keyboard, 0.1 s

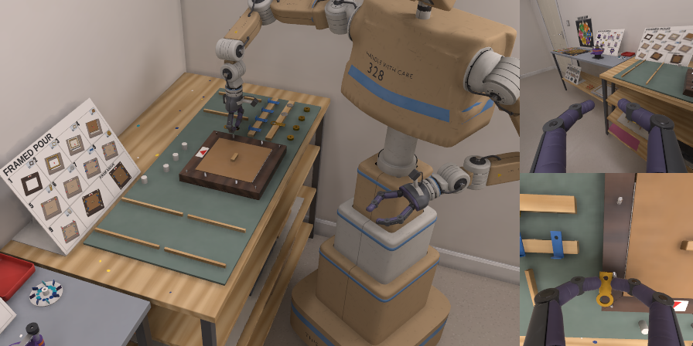R -82 1068 1651, 1 100 0, -35 0 -94, 12, tips 0 -15 130, 0 13 130. L 316 968 1082, -91 27 -33, -34 0 94, 34, tips 0 25 146, 0 -25 146. Base. Camera 1937, 0 61 79, 100 -1 0

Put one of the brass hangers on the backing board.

R> a6 f1 s2 x12
